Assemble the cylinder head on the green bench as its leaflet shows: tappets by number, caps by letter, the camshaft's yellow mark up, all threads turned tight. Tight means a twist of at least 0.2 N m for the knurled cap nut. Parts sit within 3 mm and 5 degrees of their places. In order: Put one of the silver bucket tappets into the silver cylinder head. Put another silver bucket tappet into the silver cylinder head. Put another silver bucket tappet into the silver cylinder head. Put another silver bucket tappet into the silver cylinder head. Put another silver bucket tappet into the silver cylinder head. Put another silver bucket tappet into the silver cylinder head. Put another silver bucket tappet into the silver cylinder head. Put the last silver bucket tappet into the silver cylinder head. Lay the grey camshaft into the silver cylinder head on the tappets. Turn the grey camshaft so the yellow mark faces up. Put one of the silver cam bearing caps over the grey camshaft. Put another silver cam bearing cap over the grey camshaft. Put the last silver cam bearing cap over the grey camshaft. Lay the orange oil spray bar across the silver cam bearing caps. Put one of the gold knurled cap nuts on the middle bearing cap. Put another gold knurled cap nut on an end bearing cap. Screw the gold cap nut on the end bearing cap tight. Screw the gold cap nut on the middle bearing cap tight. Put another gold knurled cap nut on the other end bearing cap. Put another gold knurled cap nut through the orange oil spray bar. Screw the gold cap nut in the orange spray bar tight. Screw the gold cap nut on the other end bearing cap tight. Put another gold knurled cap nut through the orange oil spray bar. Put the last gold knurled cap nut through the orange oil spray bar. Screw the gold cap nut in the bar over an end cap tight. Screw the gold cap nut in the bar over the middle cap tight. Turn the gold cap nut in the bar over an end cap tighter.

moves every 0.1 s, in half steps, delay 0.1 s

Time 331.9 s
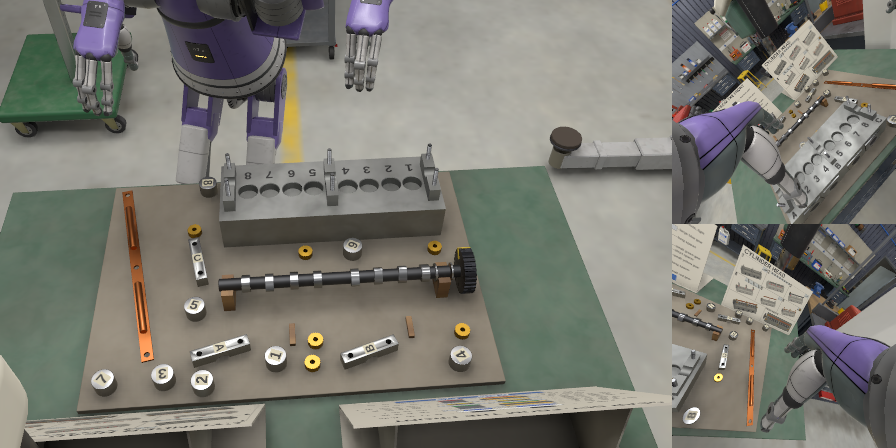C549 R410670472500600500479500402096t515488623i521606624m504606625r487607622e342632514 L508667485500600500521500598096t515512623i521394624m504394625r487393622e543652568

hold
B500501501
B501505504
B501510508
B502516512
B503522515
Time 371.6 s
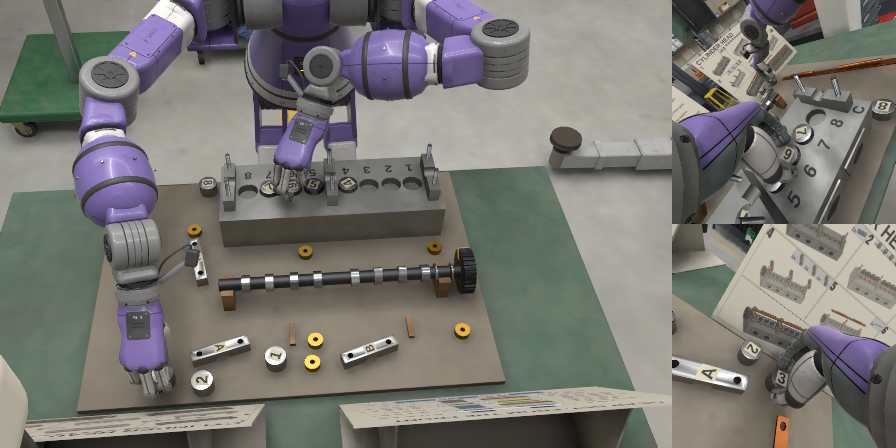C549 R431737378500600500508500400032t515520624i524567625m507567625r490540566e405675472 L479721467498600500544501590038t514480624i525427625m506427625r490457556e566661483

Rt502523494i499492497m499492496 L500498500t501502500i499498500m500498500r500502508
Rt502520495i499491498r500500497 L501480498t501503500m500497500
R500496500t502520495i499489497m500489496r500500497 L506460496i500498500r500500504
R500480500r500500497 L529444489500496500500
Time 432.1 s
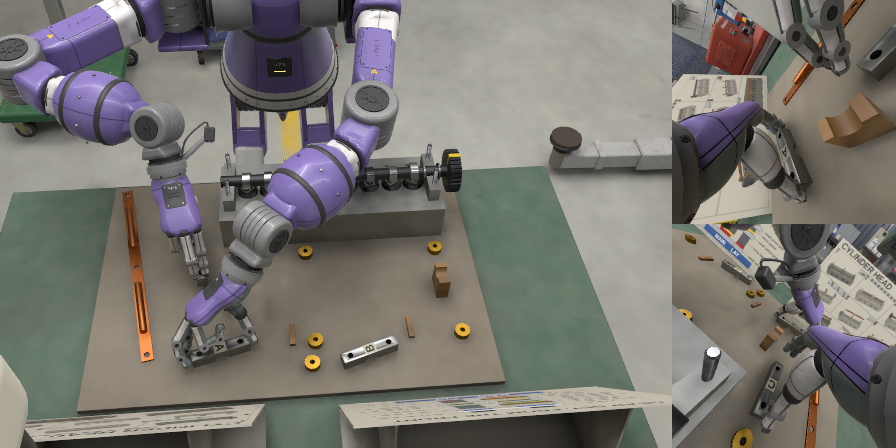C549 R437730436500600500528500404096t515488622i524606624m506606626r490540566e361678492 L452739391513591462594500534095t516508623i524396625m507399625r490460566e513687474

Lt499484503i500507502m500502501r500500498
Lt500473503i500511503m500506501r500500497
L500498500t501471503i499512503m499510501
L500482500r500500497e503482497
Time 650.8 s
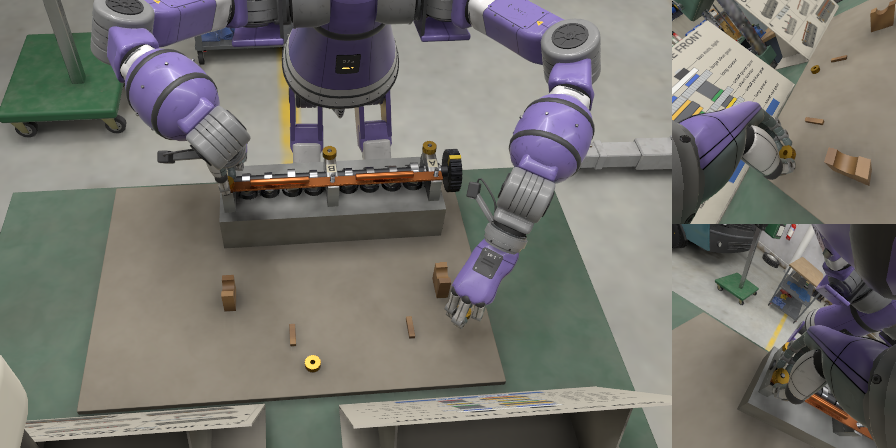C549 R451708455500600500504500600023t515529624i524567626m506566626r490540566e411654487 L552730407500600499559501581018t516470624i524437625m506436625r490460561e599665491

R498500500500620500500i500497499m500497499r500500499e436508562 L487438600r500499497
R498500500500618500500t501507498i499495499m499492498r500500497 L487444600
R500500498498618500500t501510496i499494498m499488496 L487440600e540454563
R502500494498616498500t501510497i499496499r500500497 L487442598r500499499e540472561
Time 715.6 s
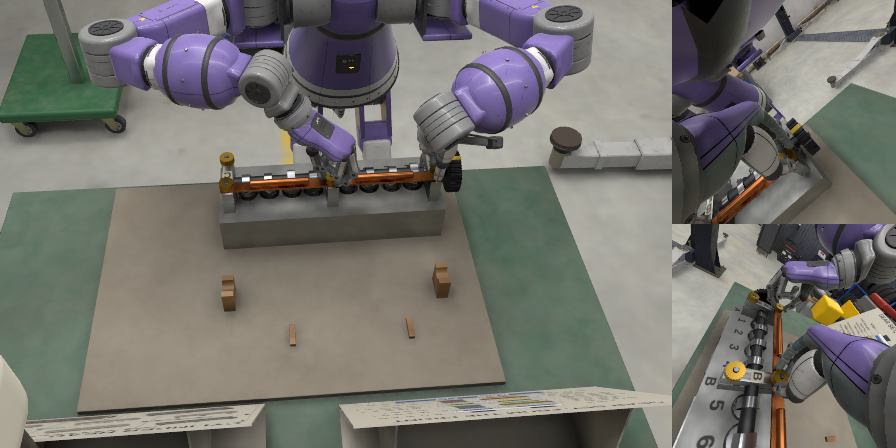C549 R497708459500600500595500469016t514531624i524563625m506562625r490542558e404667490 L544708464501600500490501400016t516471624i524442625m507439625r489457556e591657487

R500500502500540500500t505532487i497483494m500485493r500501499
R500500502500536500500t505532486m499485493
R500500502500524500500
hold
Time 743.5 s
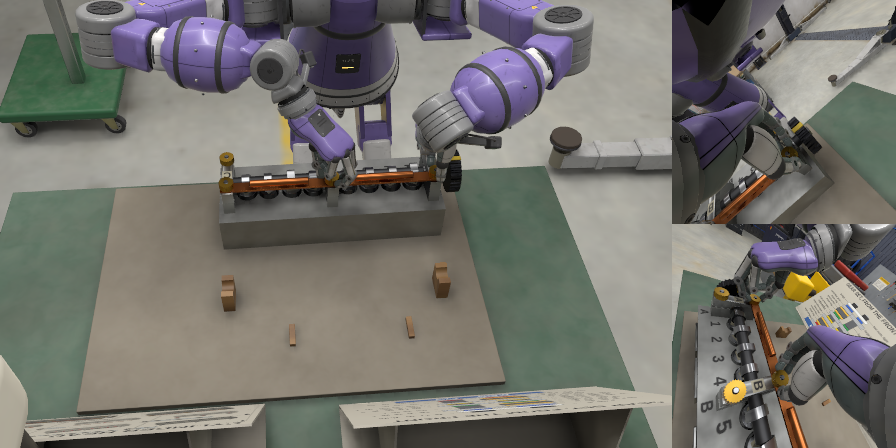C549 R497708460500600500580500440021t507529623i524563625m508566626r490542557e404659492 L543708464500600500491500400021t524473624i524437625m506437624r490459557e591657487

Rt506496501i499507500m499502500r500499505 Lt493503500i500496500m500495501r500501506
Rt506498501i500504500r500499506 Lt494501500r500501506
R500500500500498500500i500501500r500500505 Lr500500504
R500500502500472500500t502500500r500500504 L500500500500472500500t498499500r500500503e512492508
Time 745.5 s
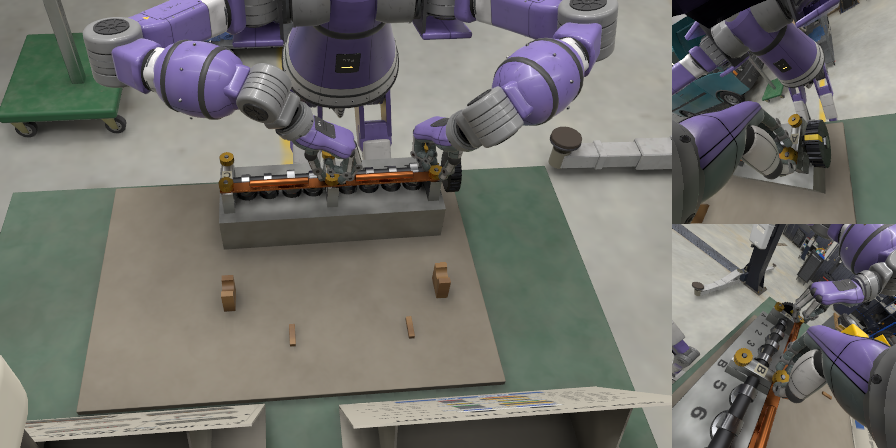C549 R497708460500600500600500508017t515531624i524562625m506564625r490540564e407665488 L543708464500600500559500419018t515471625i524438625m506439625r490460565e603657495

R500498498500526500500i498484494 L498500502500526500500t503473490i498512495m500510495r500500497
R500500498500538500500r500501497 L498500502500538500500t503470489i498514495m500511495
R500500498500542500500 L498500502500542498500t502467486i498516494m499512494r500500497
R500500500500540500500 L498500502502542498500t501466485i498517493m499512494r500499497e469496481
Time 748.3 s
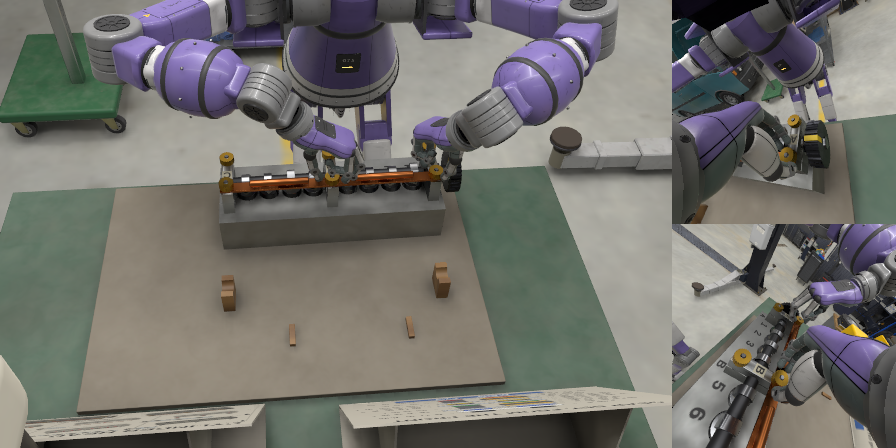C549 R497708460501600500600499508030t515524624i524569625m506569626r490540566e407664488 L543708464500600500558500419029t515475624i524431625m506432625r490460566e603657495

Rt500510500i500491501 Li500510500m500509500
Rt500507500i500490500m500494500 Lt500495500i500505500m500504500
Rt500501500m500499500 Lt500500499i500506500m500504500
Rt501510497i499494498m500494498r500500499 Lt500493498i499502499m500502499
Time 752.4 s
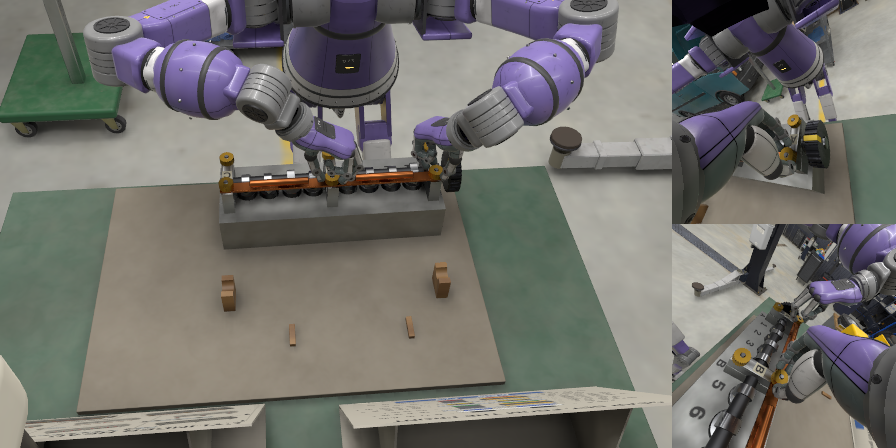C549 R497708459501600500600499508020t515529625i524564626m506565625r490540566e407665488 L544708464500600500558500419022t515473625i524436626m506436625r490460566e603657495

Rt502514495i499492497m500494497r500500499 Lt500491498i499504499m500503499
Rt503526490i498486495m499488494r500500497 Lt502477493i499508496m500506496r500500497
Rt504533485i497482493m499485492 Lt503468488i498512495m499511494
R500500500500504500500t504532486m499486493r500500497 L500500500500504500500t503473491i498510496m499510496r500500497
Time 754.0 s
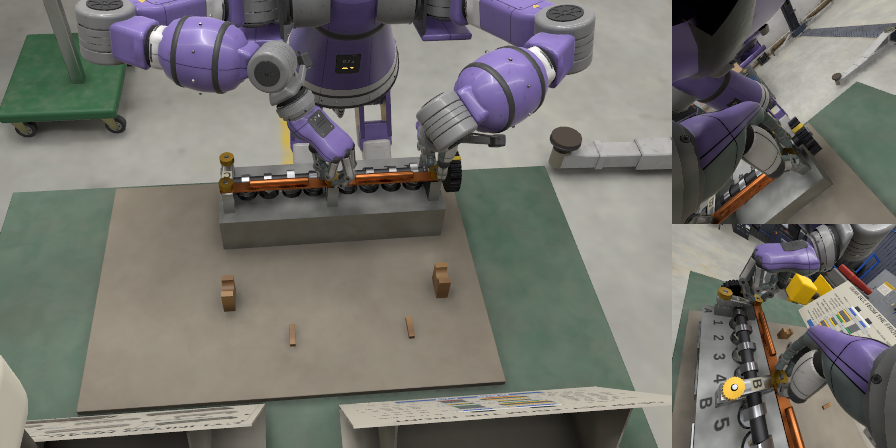C549 R497708459500600500581500442014t508532623i525561625m507561624r490543556e404658492 L544708464500600500493500400013t524468624i523440625m505440624r490458556e592657487

L498500502500504500500
Lt487471487
Rt517532486m499488495
Rt513523492i498488496m500492497 Lt490479492i498511496m500508496
Rt504507498i499496499m500498499 Lt496494498i500503499m500502499
Rt500499500i500501500m500501500 Lt500501500i500499500m500499500
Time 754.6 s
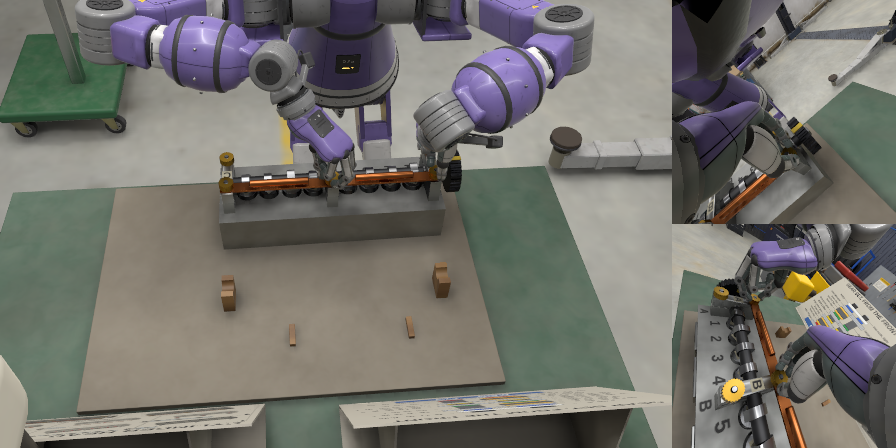C549 R497708459500600500580500440014t509532623i524562625m506561624r490543556e404658492 L544708464500600500491500400014t524469624i523439625m505440624r490457556e591657487

Rt500499500i500501500m500502500 Lt500501500i500499500m500498500
R500500502t501498500i500502500m500502500 Lt499501500i500498500m500498500
Rt501498500i500502500m500502500 Lt498502500i500498500m500497500
Rt503493500i500506500m500506500r500499502 Lt496506500i500494500m500494500r500501502
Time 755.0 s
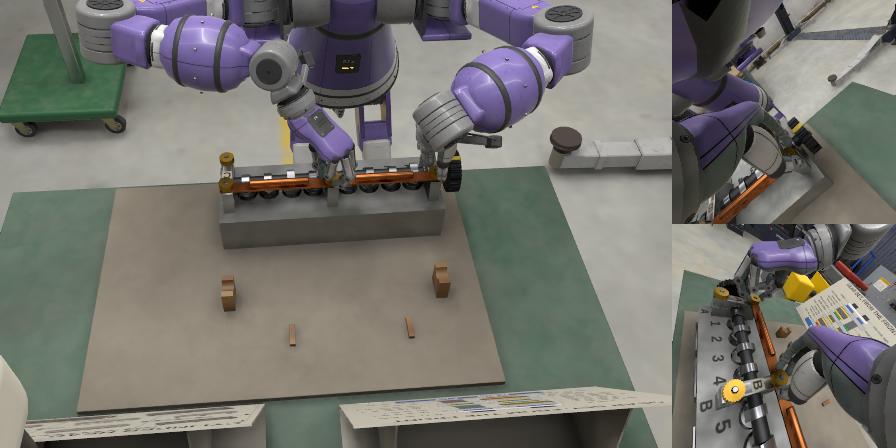C549 R497708459500600500580500440019t508529623i524564625m506563624r490543556e404658492 L543708464500600500491500400018t525471624i524437625m505438624r490457556e591657487

Rt505494501m500508501r500499505 Lt492506500i500494500m501493501r500501505
Rt505496501m500505501r500499505 Lt490505500i500495500r500501505
Rt504499501r500499505 Lt494501500m501497501r500501505
R500494500t502498500i499502500m500501500r500499505 L500494500t497501500i500497500m501497500r500501505
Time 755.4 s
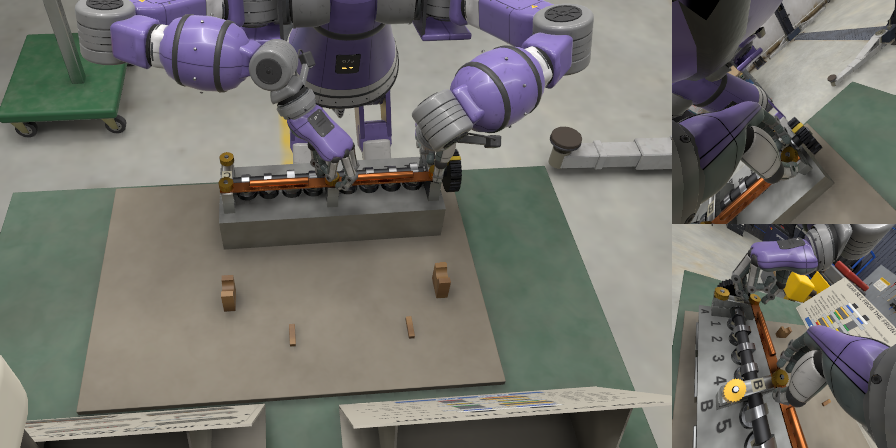C549 R497708460500600500580500440032t513523624i524570625m506570625r490542561e404658492 L543708464500600500490500400031t516477624i524431625m505431625r490458561e591657487

R498476500r500499505e500482506 L500476500500498500500m501497500r500502504
R492462500500494500500t501499500 L500462502500492500500
R476464497500482500500 L500466506500480500500e508482510
R460476495500470502500 L498482510500470500500e516486514
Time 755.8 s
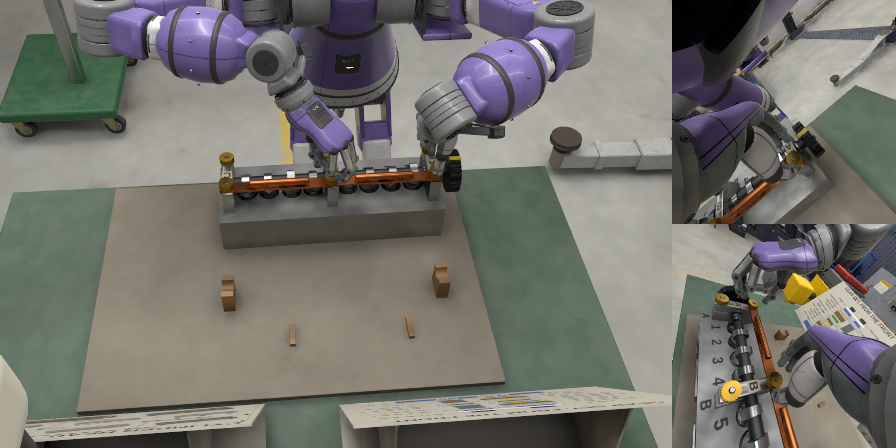C549 R496703460500600500582500443034t514522624i523572625m506571625r490540566e404655493 L543703465500600500494500400034t515478624i524429625m506428625r490460565e591655488

R452488495500464500500 L498492510500462500500e522492515
R452494495500462500500 L500496510500462500500e527496517
R454498495500462500500 L500498510502462500500e529500519
R454496495500462500500 L500498512502462500500e529496521
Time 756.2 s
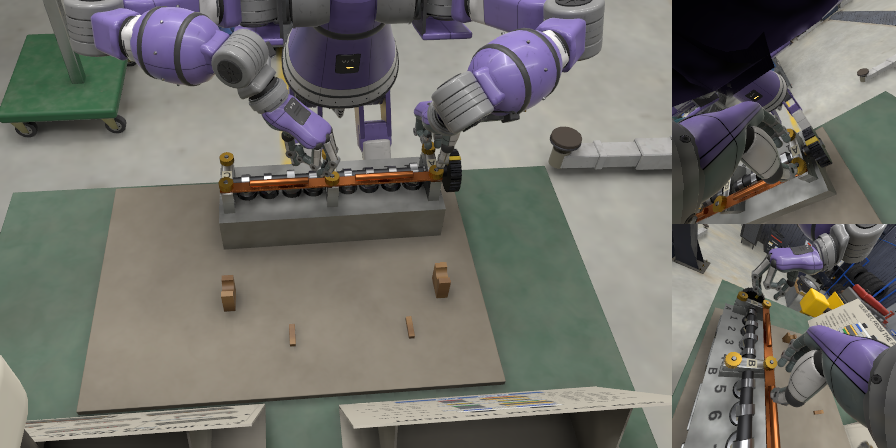C549 R486700458500600500594500465034t515522624i523572625m506571625r490540566e398659499 L543701467500600500520500402034t515478624i524428625m506428625r490460566e595653491

R452498495502462500500 L500500512500460500500
R452494493500462500500 L498496512500460502500
R452498495500462502500 L498498512500462502500
R452496495500462502500 L500498512500462500500
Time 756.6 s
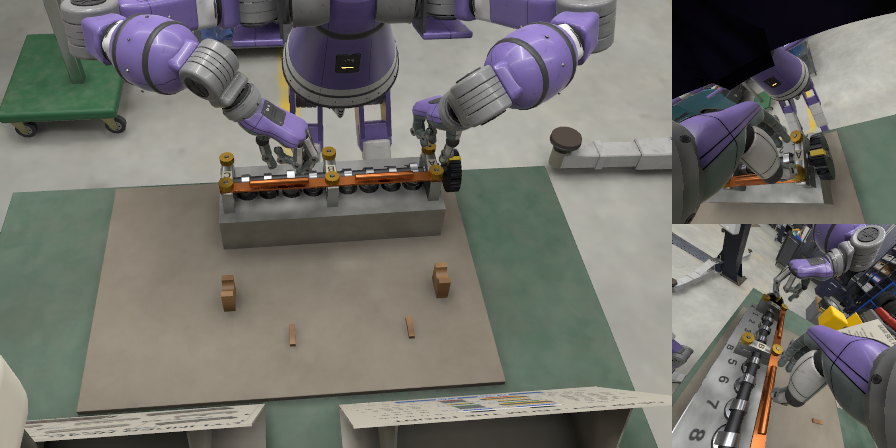C549 R477699457501600500600499491034t515522624i523572625m506571625r490541566e395662501 L543701469500600501546500411034t515478624i524428625m506428625r490460566e601653495

R452496495500462500500 L500498512500462500500
R452496495500462500500 L500498512500462500500e529496529
R452496495500462500500 L498496510500462502500e529494531
R454496495500462502500 L498496510500462502500e527494531
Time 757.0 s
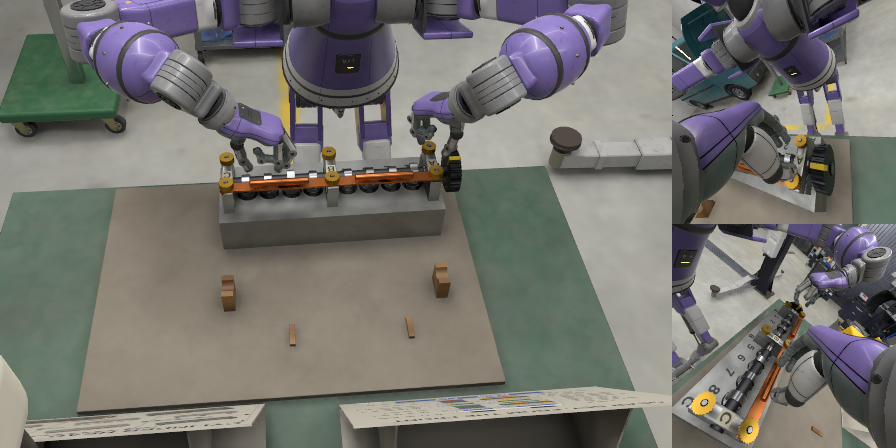C549 R467699457501600500598499518034t515522624i523572625m506571625r490541566e395665502 L543700472501600500568500427034t515478624i524428625m506428625r490460566e608653501

R454496495500462502500 L500498512500462500500
R454498495500462502500 L500500512500462500500
R454498495500464502500 L500498512500462500500
R456506495500466502500e506496492 L498498512500462502500
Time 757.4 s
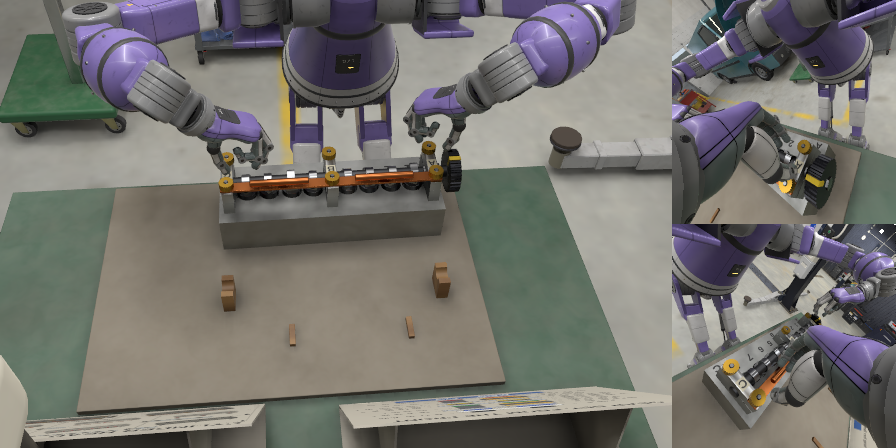C549 R457698456501600499590500544034t515522624i523572625m506571625r490541566e396665500 L542700474500600500586500449034t515478624i524428625m506428625r490460566e613652508

R470522497500476502500 L498498512500462502500
R486534498500488502500 L500498512500462500500
R496526498 L500496510500462500500
R498510500 L498498510500462500500e521496537
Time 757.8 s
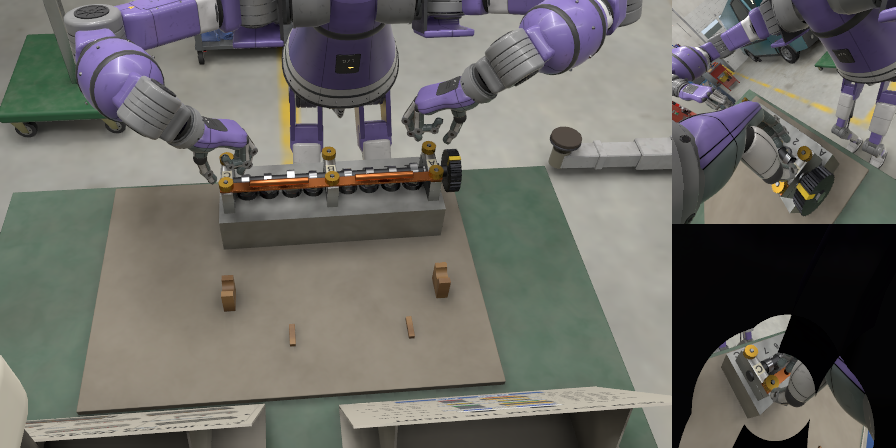C549 R452702455500600500582500557034t515522624i523572625m506571625r490541566e396666499 L542699476500600500597500474034t515478624i524428625m506428625r490460566e618653515

R500502500500500500500 L498498512500462500500e519494537
L500498512500462500500e519506533
R500500500 L500496512500462502500e519514531
L500498512500462502500e517516530
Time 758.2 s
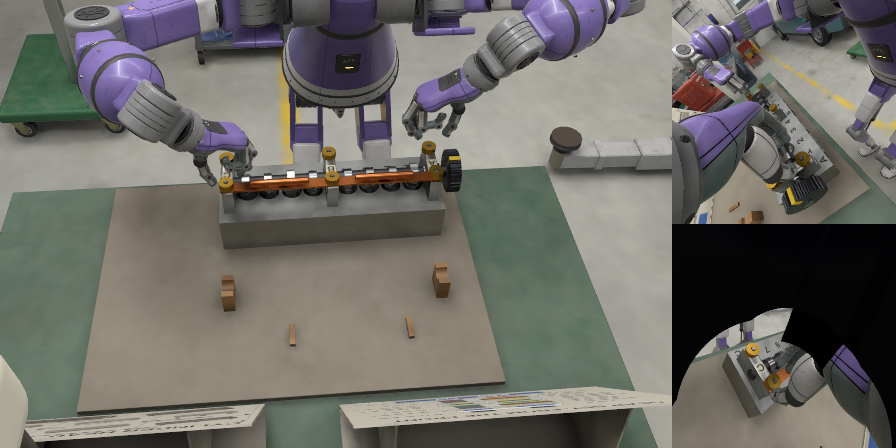C549 R451703455500600500582500557034t515522624i523572625m506571625r490541566e396666499 L542699479500600500600500502034t515478624i524428625m506428625r490460566e622653522

L498498512500462500500e515510528
L498506510500466500500e513514522
L500522508500476500500
L500536504500486500500
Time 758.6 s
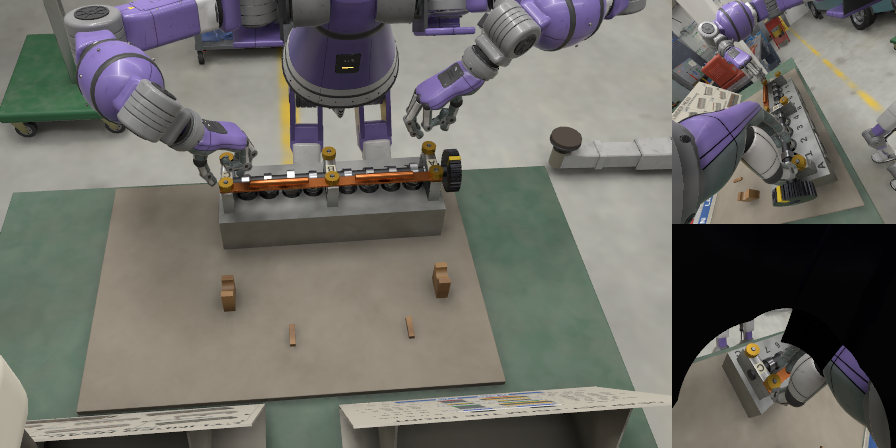C549 R451703455500600500582500557034t515522624i523572625m506571625r490541566e396666499 L542699481500600500596500527034t515478624i524428625m506428625r490460566e625655528

L500526502
hold
hold
R500502500 L500502500
R498510500 L502512496
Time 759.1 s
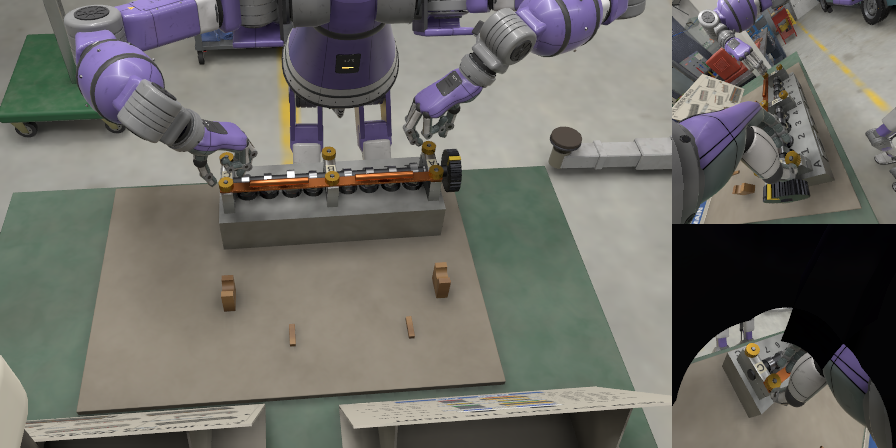C549 R451703455500600500582500557034t515522624i523572625m506571625r490541566e396666499 L542704481500600500595500530034t515478624i524428625m506428625r490460566e626658529

R496518502 L502522494
R496524502 L502526494
R498524500 L500524498
R498516500 L500516500
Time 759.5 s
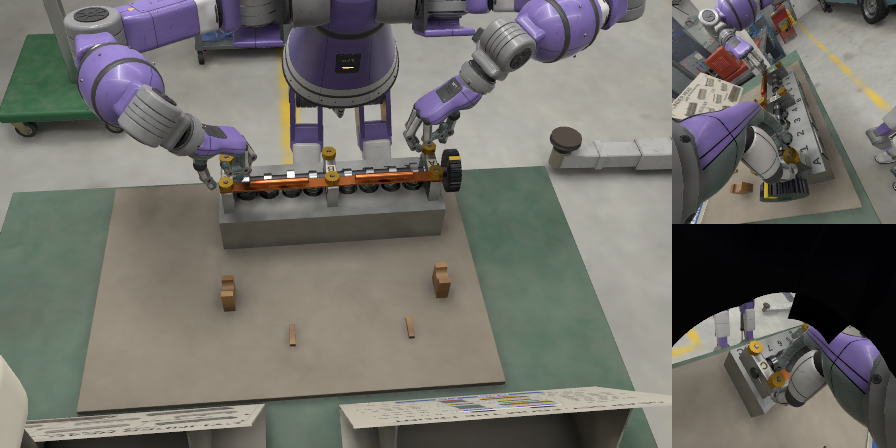C549 R451706455500600500582500557034t515522624i523572625m506571625r490541566e396668499 L542707480500600500595500530034t515478624i524428625m506428625r490460566e626659528

hold
hold
Rt500503500i500497500m500497500 Lt500498500i500502500m500502500
Rt500509500i500492500m500492500 Lt500493500i500508500m500508500
Rt500512500i500488500m500488500 Lt500489500i500511500m500512500
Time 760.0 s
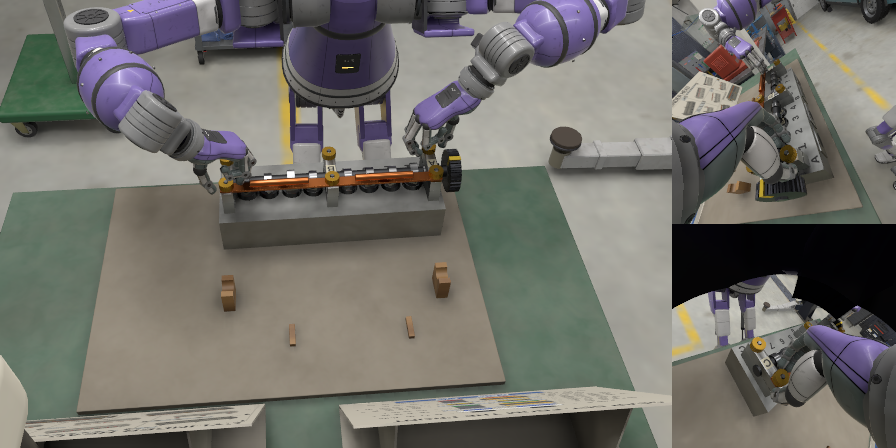C549 R451708455500600500582500557033t515523624i523571625m506571625r490541566e396668500 L542709480500600500595500530034t515478624i524429625m506428625r490460566e626660528

Rt501508498i500496499m500497499r500500499 Lt500490500i500510500m500510500
Rt502517494i499492497m500493496r500500497 Lt500498499i499501499m500501499
Rt503529488i498487495m500487493 Lt502486495i498506497m499505496r500499498
Rt503530487i498485494m500485493r500500497 Lt503474490i498512495m499510494r500500497
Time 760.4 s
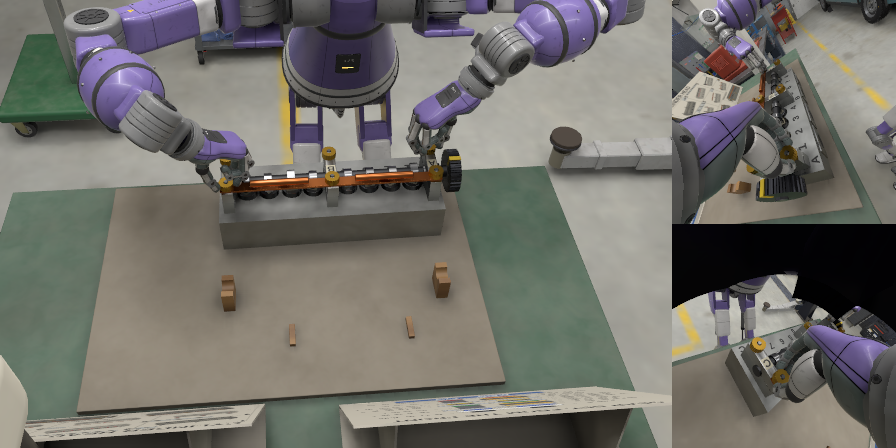C549 R451708455500600500582500557019t515530624i524564625m506565625r490541565e396668500 L542709480500600500595500530020t515471625i524436626m507437626r490460566e626660528

Rt503527489i498486495m499486494r500500497 Lt504470487i498515495m499513494r500500497
R502498500500502500500t502520493i498490497m499489496 L500498500500504500500t504470488i498516495r500500497
R502498500500516500500r500500497 L498498500500516500500m500513495r500500497
R502498500500532500500t502524491i498489497m500488496r500501497 L498500500500530498500i497517494r500500497
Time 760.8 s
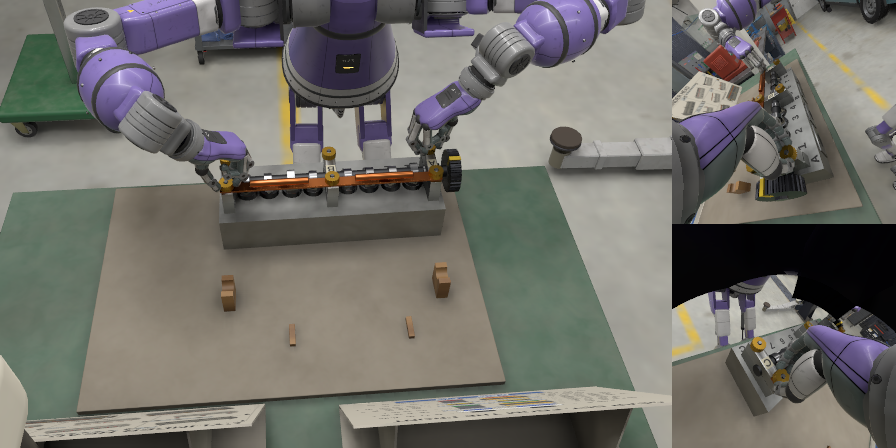C549 R451708455500600500582500557017t515531624i524563625m506564624r490541561e395668500 L542709480500600500596500529017t515469623i524436625m506438624r490460562e626660528

R502498500500538500500t502526490i498487496m500488495 L498500500500538498500r500499497
R500498502500540500500r500501497 L500500502500542500500
R500498502500540500500t502527489r500501498 L500500502502542500500t500469487m500510495r500499498e487496472
R500498502500540500500m500487494r500501498 L500500502502540500500
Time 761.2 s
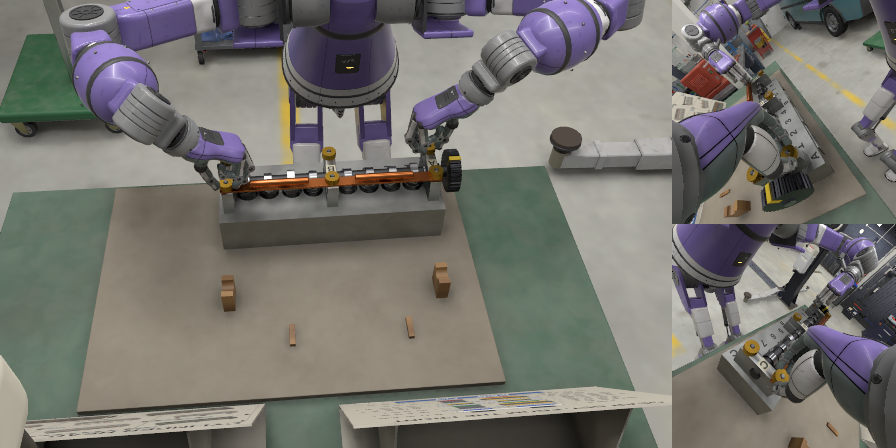C549 R451708455500600500594500535017t516531624i524563625m506563625r490542558e392669505 L542709480500600500600500505016t519469624i524437625m506440624r490459558e625660523

R500498500500540500500 L500500502500540500500t497470487r500499498
R502498502500540498500t503528488i498486495r500501499 L500500504500542500500
R500498502498540498500t503529488 L500500504500544498500
R500498502500538500500t502523492i498489497m499490496e487494528 L500500504500540498500t497478492i498514496m500507497r500499500e479496469
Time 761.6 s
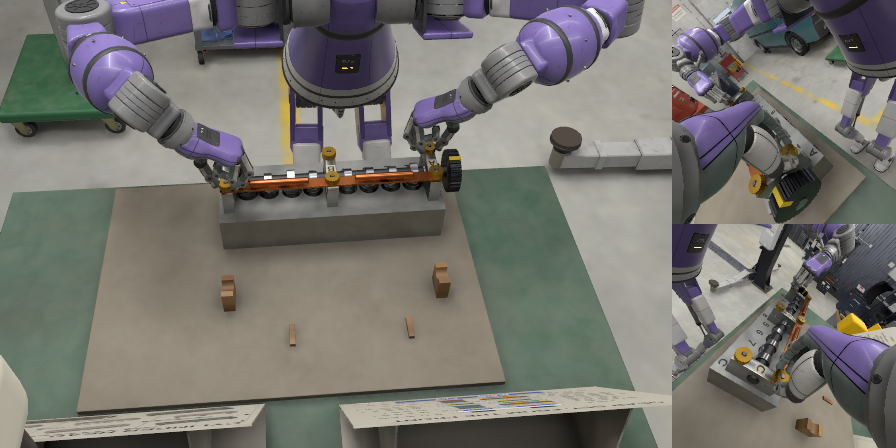C549 R451708455500600501600500506017t515531624i524563625m506563625r490543556e388670511 L542709480500600500597500477015t521468624i523436625m506440624r490458556e622660518

R502498502500524500500t501508498i499496499m500496499 L500500504500526500500t497492498i500505499m500502499r500500501
Rt500499500i500501500m500501500r500499500 Lt498501500i500499500m500499500
Rt500499500i500502500 Lt497502500m500497500r500501500
R500500500500500500500t500499500i500502500m500502500 Lt498502500i500498500m500497500
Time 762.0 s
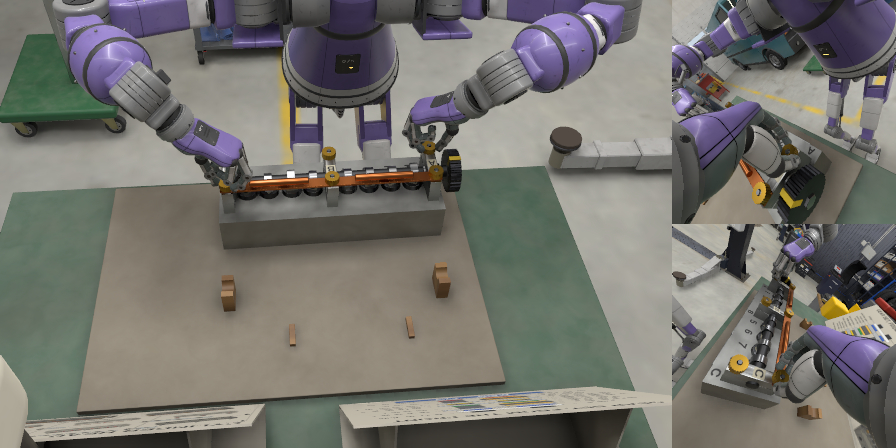C549 R451708455500600500599500489019t515529624i524564625m506564625r490543555e386669515 L542709480500600499592500460017t524469624i523435626m505440624r490458557e619660513

Rt500499500i500503500m500502500 Lt498502500i500498500m500497500
Rt500498500i500503500m500503500 Lt499503500i500496500m501496500
Rt500498499i500502500 Li500498500
Rm500501500
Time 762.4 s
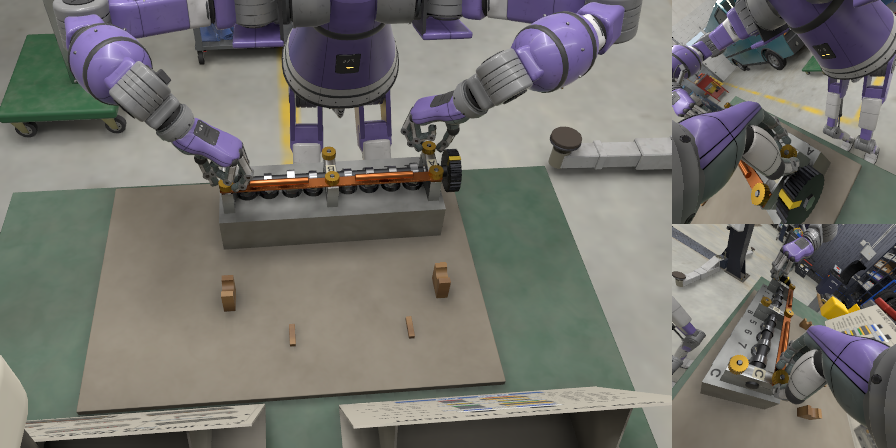C549 R451708455500600500599500488024t515527624i524567625m506567625r490542555e386669515 L542709480500600500591500459023t522472624i523432626m505436624r490458556e619660513

Rt500498500r500499505 Lt497502500i500501500m500498501r500501504
R500500500500494500500i500501500 L500500500500494500500r500501505
R500500500500460500500m500501500r500499505 L500500500500460500500
R500500500500424500500r500499506 L502500500500424498500t498501501e532498557
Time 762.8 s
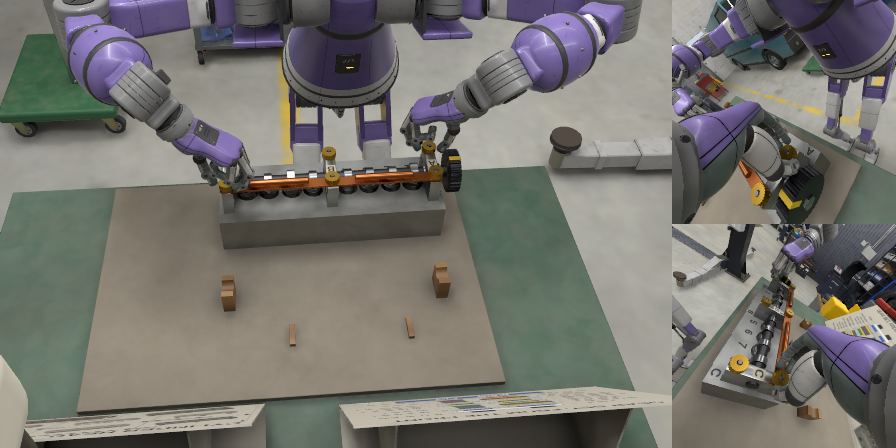C549 R451708455500600500599500490028t515525624i524568625m506568625r490541559e386669515 L542709480500600500592500461027t520474624i523431626m506433625r490459560e620660514

R500500500500404500500 L504500500500404500500t498501501r500500501
R500500500500406500500 L502498500500406502500m500499500r500500502e526492563
R500500498500436500500r500500502 L500498500500438502500t498501500
L498498500500476502500r500501503
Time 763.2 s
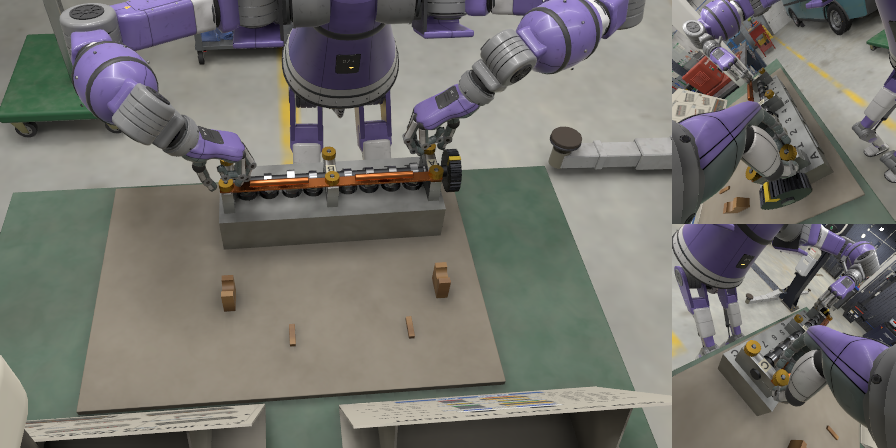C549 R451708455501600500588500548029t515525624i524569625m506569625r490540565e394669502 L542710480501600500598499520028t517475625i523431626m506433625r490459562e626659526

hold
Rt500502500i500497500m500497500 Lt499497500i500504500m501502501r500500503
Rt500508500i500492500m500492500 Lt499492500i500506500m501507501
Rt501502500i500499500m500499500 Lt499493500i500506500m500504500
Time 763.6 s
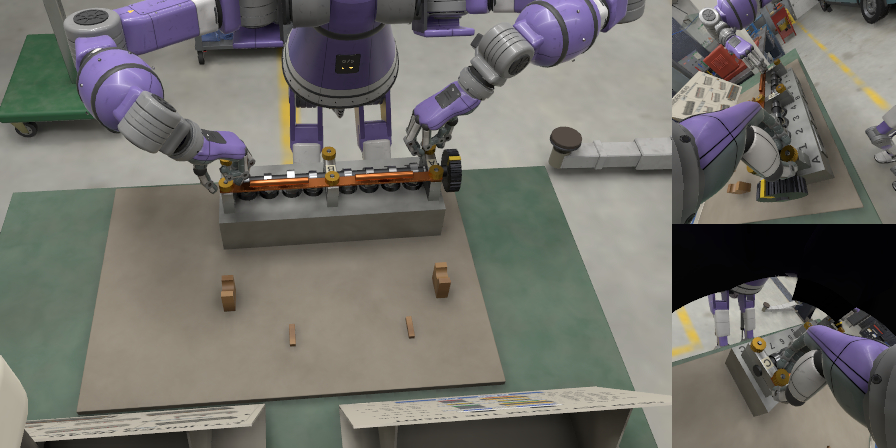C549 R450708455500600500582500557028t515525624i524568625m506568625r490540566e395669500 L542709480500600500595500530028t516475624i523432626m506432625r490460565e626659528

Rt501512497i499495498m500495498r500500498 Lt499500500i500506500m500506500
R500500500t502522492i498490496m499490495r500500497 Lt500494498i500505498m500503498r500500499
Rt503530487i498485495m499485493 Lt502481493i499510496m499509496r500500497
Rr500500497 Lt504468487i498515494m499513493
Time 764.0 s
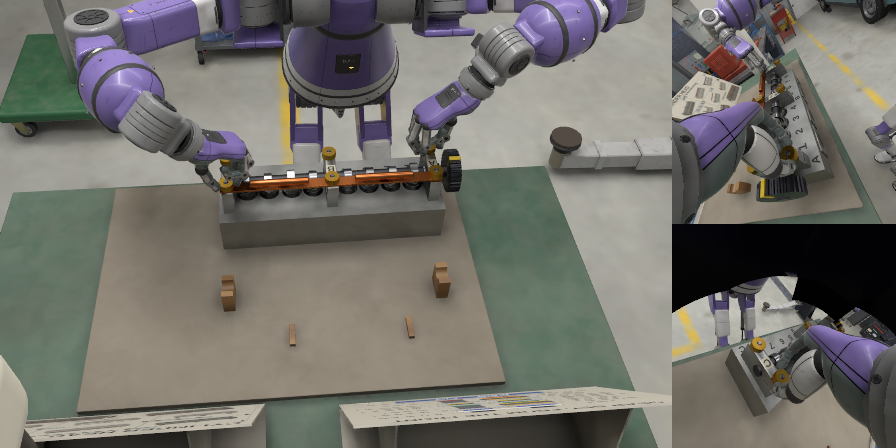C549 R450708455500600500582500557018t515531623i524564624m506565625r490540564e395669500 L542709480500600500595500530020t515472625i524437626m507438626r490459566e626659528

Rt503525490i498487496m500487495r500500497 Lt504466486i497516494m499513494r500500497
R500498502500502500500t503527489i498487496m500486495 L500500500500502500500i497517494r500500497
R500498502500516500500t503528488i497486495m500486494r500500497 L500500500500516500500t504475491i497514495m500509496
R500498502500530500500t503522492i498490497m500489496 L500500500500532500500t504478492i498513496m500508497r500500497
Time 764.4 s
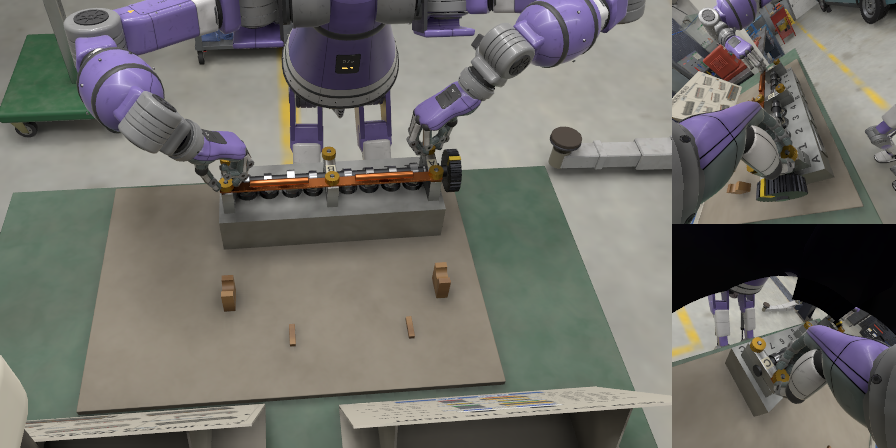C549 R451708455500600500583500556016t515532623i524563625m506564625r490540561e395669500 L542709480500600500596500529016t514469624i524437625m506440624r490459562e626659528

R500500502500538500500t503523491m499489495r500501497 L498500500500538500500
R502500502500540500500t504523491m499488495 L498500502500540500500m500507497r500499497
R502498502500542500500t505525490i498489496r500501498e481496531 L498500502500542498500t501474490i498516494m500507497r500499497
R502498500500542500500t506528489i498487496m499486494r500501498 L498500504500542498500t499471488i497518493m500508496
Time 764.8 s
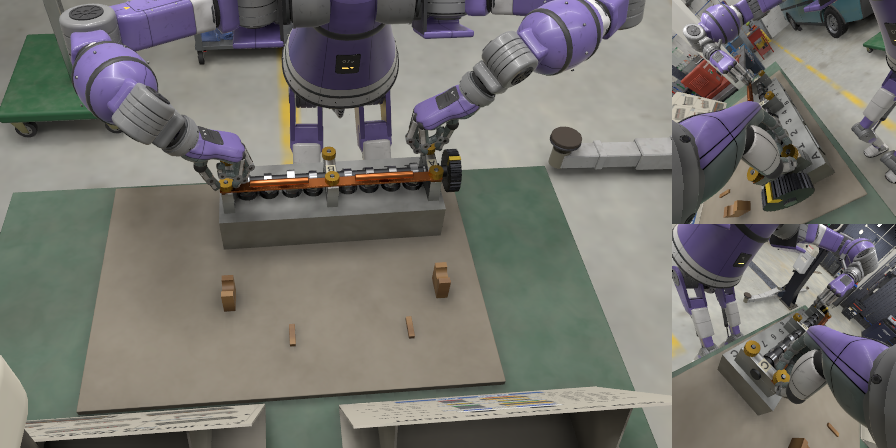C549 R451708455500600500594500535016t513532623i524562625m506564625r490541558e392669505 L542709480500600500600500506016t518469624i524436626m506441624r490459559e625660523

R502500500500540500500t507529487i498487495m499485493 L500500504500540500500t499468486i497520492m500509496r500499498
R502500500498540500500r500501499 L500500504500540500500t498468486m500508496e483498470
R502498502498540500500 L500500504502542500500t496469486r500499499
R502498500498538500500t506523492i498491497m500489496 L500500506502540500500t497477491i498516494m500505497
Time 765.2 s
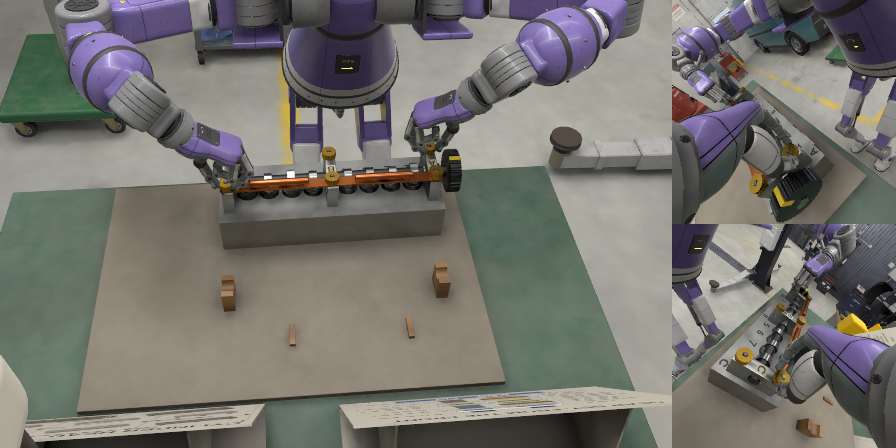C549 R451708456500600501600500507016t512532623i524561624m506564625r490542556e388669511 L542709479500600499597500477014t521469624i523435626m505443624r490458556e622660517

R502498500500524498500t503508498i499497499m500496499 L500498506502526500500t497492498i499506499m500501500
R500498500t502500500i500501500m500501500 L500498506500512498500t498501500i499500500m500498500r500501501
Rt502499500i500502500 Lt497502500i500499500m501497500
Rt502499500i500503500m500501500 Lt497502500i500499500m501496500
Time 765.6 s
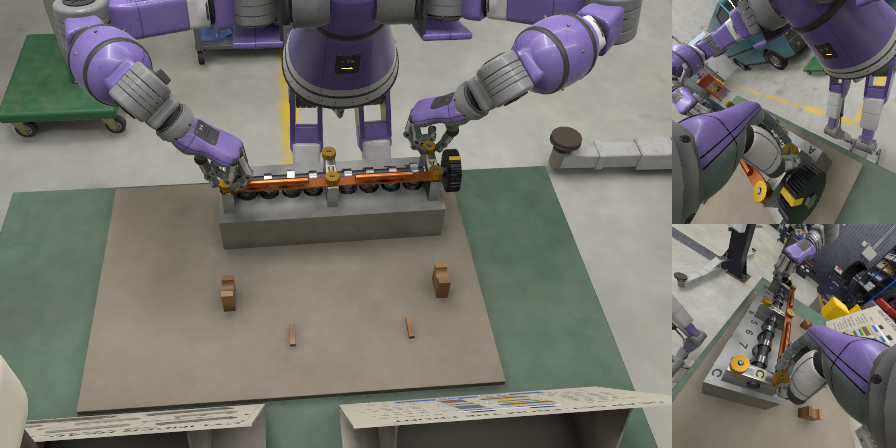C549 R451708456501600501599500489018t510530623i525562624m506565625r490543556e386670515 L542709479500600500592500460016t524469624i523434626m505444624r490457556e619660513

Rt502499500i500502500m500502500 Lt498502500i500498500m500497500
Rt501498500i500503500m500503500 Lt498504500i500496500m500494501r500500501
Lt496504500i500497499m501491501r500501505
Ri500501500m500500499 Lt495503500i501500499m501491501r500501505
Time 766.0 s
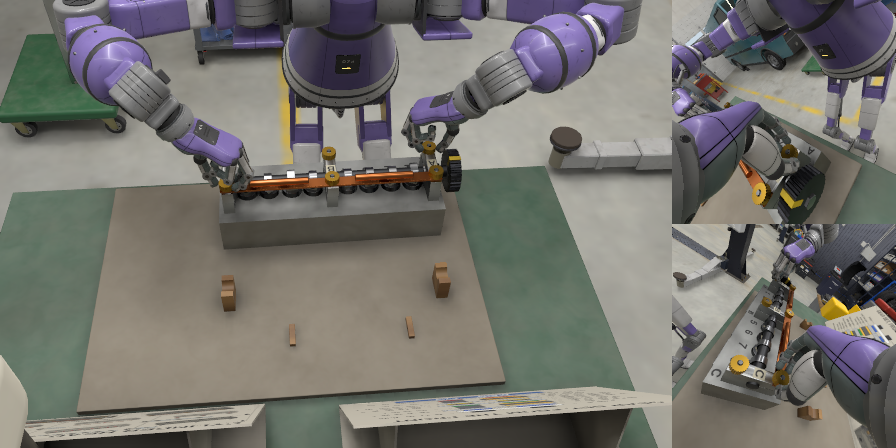C549 R451708456501600500599499489023t512528623i525565624m506567625r490543556e386670515 L542709480500600500591500459023t521473624i523431626m505438624r490458557e619660513

Rt501498500i499501500m500499500r500498504 Lt495502501m501496501r500501506
R500500500500494502500t502498501i499502501m500500501r500498506 L500500500500492500500r500501505
R500500498500462502500t502498501m500501501r500498506 L500500500500460500500m500501500e519492533
R500500498500424500500t502499501r500499506 L502500502500424500500t499500500r500500502
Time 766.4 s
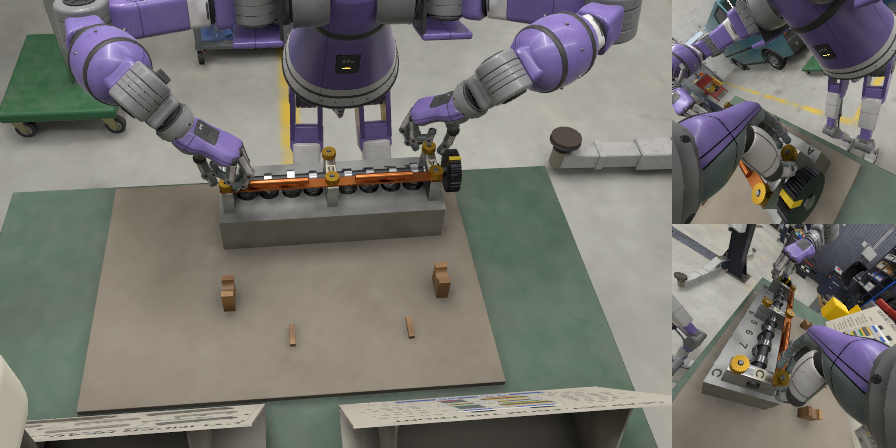C549 R451708456500600500600500490027t513526624i524567625m506568625r490541559e386670515 L542709480500600500592500461030t516476624i524431625m506430625r490460564e619660513

R502500498500404500500e542490425 L504500502500404500500
R502502498500404500500r500500503 L502500502500404502500
R500500498500436500500 L500500502500436502500
hold
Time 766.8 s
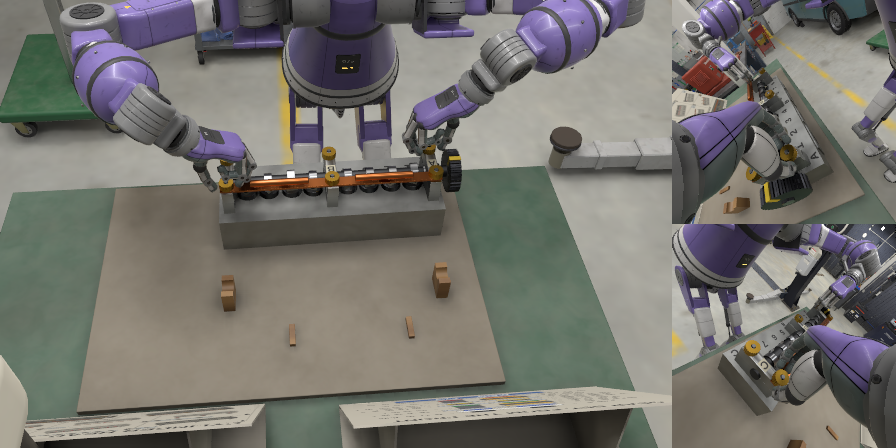C549 R451708455500600500588500548029t514525625i524568625m506569626r490540565e394668502 L542709480501600500598499520029t515475624i524431625m506431625r490460566e625659526

hold
Rt500504500i500497500m501497500 Lt500497500i500502500m500502500
Rt500506500i500495500m501495500 Lt500495500i500507500m500508500
Rt500506500i500495500m500494500 Li500510500m500510500
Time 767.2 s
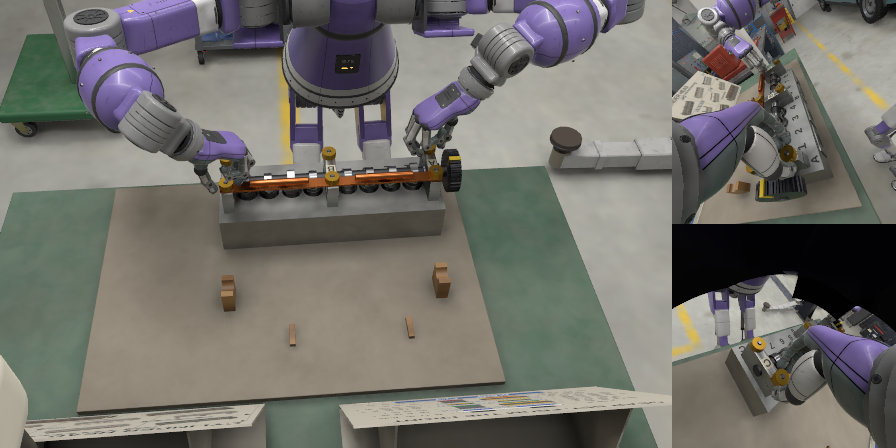C549 R451708455500600500582500557027t515525625i524568625m506568626r490540566e396668500 L542709480500600501595500530028t515475624i524432625m506431625r490460566e626659528

Rt500505500i500495500m500494500 Lt500495500i500504500m500505500
Rt501506498i499497499m500497498 Lt501495499i499502499m500502499
R500500500t502518494i498491497m499491496r500500498 Lt502481494i498507497m500507496r500500498
Rt504530488i498486495m499485493r500500497 L500500500t504470488i497514495m499513493r500500497
